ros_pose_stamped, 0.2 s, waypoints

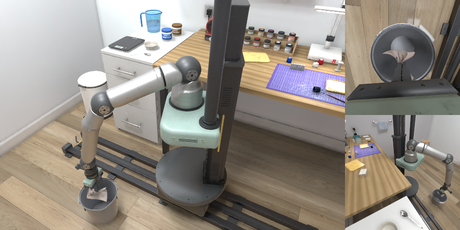R 505 183 238, -1 0 -100, -21 -98 0, 2. Camera -15 953 1389, 10 -78 -61, -99 -12 -1
pose: {position: {x: 0.5052, y: 0.1834, z: 0.2380}, orientation: {x: 0.995, y: -0.104, z: -0.003, w: 0.000}}
gripper: {position: 0.0020}

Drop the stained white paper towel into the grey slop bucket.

pose: {position: {x: 0.5051, y: 0.1834, z: 0.2150}, orientation: {x: 0.995, y: -0.104, z: -0.001, w: -0.001}}
gripper: {position: 0.0044}
